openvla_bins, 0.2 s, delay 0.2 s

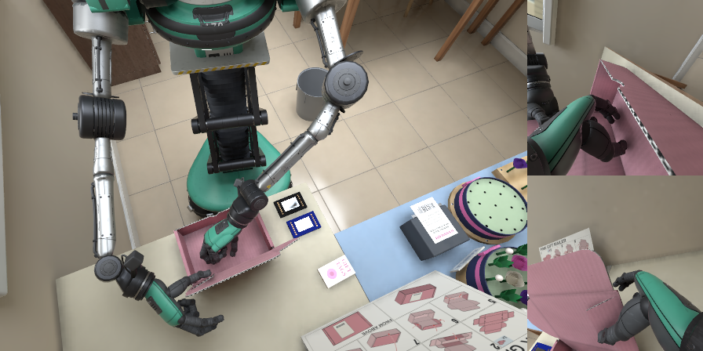R -118 272 646, 80 0 60, 31 85 -42, 85, tips 14 -4 124, 24 96 125, 6 96 126, -10 40 66, -21 39 60. L -115 224 807, 7 83 55, 96 -21 20, 39, tips 15 -20 124, 24 -74 125, 6 -74 126, -10 -40 67, -21 -39 59. Base. Camera 1605, 1 -43 -90

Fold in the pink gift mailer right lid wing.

115 115 134 129 127 128 209 129 129 128 128 128 128 128 128 128 128 128 128 128 128 128 128 128 128 128 128 128 127 128 128 128 128 128 128 128 128 128 128 128 128 128 128 128 128 128 128
